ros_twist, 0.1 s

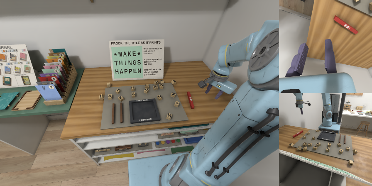R 375 -212 212, 0 0 -100, 85 53 0, 37. Camera 20 175 621, 68 -8 -72, -12 -99 0

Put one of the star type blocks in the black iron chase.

twist: {linear: {x: 0.102, y: 0.083, z: -0.156}, angular: {x: 0.01, y: 0.04, z: -1.33}}
gripper: {position: 0.037}
